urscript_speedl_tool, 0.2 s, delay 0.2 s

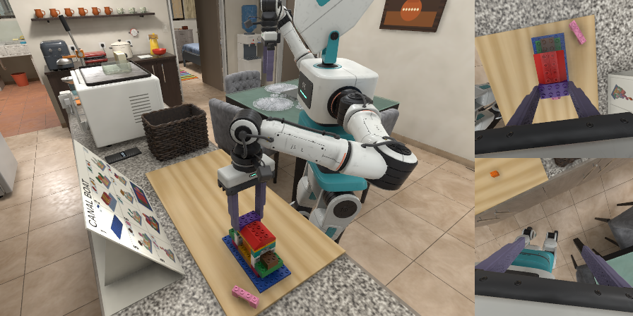R 121 268 1115, 0 100 0, -2 0 100, 128. L 12 479 480, 0 100 0, -86 0 -52, 62. Base. Camera 601, -2 52 85, 100 3 0

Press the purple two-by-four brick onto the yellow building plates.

speedl(in_tool([0.000, 0.000, 0.000, 0.00, 0.00, 0.00]), a=5) # right
rq_move(0) # right
speedl(in_tool([0.000, 0.000, 0.019, -0.02, -0.04, -0.01]), a=5) # left
rq_move(150) # left
set_base([0.000, 0.000, 0.00])
